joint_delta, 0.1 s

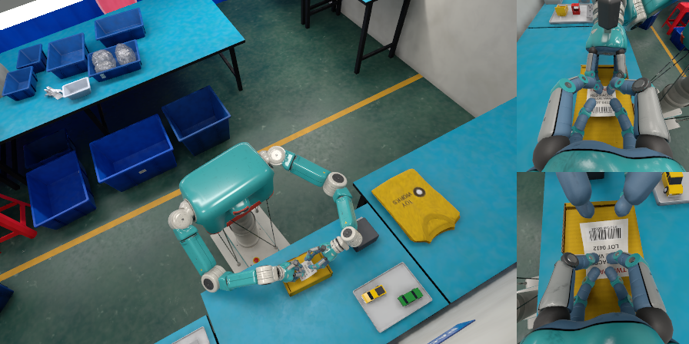R joints 61 15 -27 89 62 -81 117, 531 40 87, 19 70 -69, 56 -66 -51, 17, tips 0 -16 123, 16 0 123, 0 14 122, -15 0 122. L joints 73 44 -47 69 -50 76 -112, 546 87 152, -18 -87 -47, -76 -18 63, 34, tips 0 24 123, 24 0 123, 0 -24 123, -24 0 123. Torso joints 318. Base. Camera 819 -186 1522, -49 22 -84, 57 81 -12

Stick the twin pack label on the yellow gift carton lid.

R499500499496500498499518t500500500i500500500m500517505r489500504 L508521505506504511516499t500500500i500500500m500499500r500500500 B500500500
